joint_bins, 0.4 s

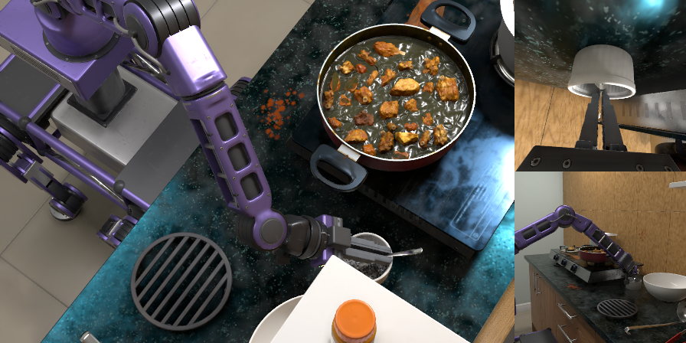R joints 6 55 -18 79 93 49 -116, 751 -62 54, 67 46 -58, -57 82 0, 5. Torso joints 80. Camera 928 -499 1444, -29 29 -91, 81 58 -7

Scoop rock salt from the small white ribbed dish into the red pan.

121 125 118 122 105 126 154 1 128
